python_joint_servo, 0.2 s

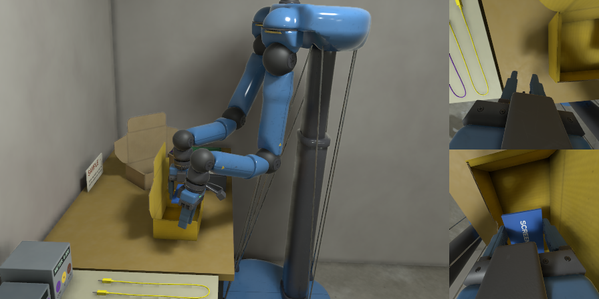R joints -54 33 61 0 -94 -32, 400 230 110, 0 -1 -100, 100 -6 0, 74. L joints 43 -3 113 9 -100 -60, 372 439 124, 22 0 -97, -33 -94 -8, 29. Torso joints 747. Base. Camera 279 1583 798, -2 -94 -34, -100 0 4
right.servo_j([-0.949, 0.582, 1.060, -0.003, -1.649, -0.567])
right.gripper.move(0.074)
left.servo_j([0.743, -0.052, 1.975, 0.153, -1.754, -1.051])
left.gripper.move(0.029)
torso.move(0.747)
base.move(0.000, 0.000, 0.000)

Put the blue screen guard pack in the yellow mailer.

right.servo_j([-0.965, 0.644, 0.954, -0.002, -1.603, -0.558])
right.gripper.move(0.072)
left.servo_j([0.741, -0.054, 1.980, 0.153, -1.755, -1.049])
